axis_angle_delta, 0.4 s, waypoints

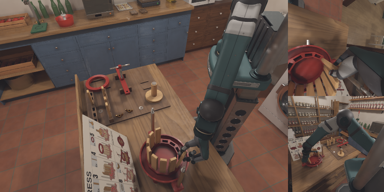R 262 585 150, 67 17 -72, -71 40 -57, 6, tips 16 31 125, 15 59 126, 7 45 65. Base. Camera 330 876 774, 18 -68 -71, -98 -21 -5

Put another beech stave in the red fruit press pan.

position: 0.8 -0.2 -0.4; rotation: -0.95 0.29 -0.15 0.2; gripper: 1.2; thumb: 0.0 -0.5 0.0; index: -0.1 0.5 0.0; middle: 0.0 0.0 0.0
base: 0.0 0.0 0.0
